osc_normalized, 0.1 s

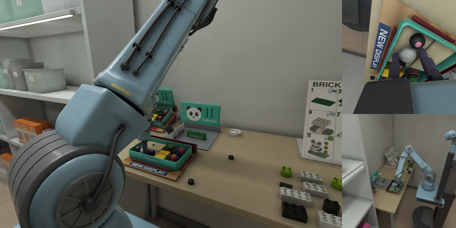R 417 148 44, 0 0 -100, 79 61 -1, 38. Base. Camera -58 -221 367, 84 46 -30, 47 -88 -3

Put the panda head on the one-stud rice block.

[-0.002, -0.004, 0.020, 0.000, 0.000, 0.000, -0.06, 0.000, 0.000, 0.000]
